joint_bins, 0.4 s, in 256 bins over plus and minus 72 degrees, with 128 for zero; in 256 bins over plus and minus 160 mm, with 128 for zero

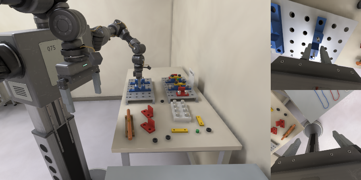R joints 119 27 -82 138 -84 33 -155, 352 -159 389, 0 0 -100, 0 -100 0, 110. L joints 61 104 -99 121 -54 -12 -54, 191 582 97, 0 0 -100, 41 -91 0, 30. Torso joints 860. Camera 680 -471 611, -40 81 -43, 90 42 -6

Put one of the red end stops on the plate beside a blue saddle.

128 128 128 128 128 128 128 255 130 117 145 143 106 126 199 60 128
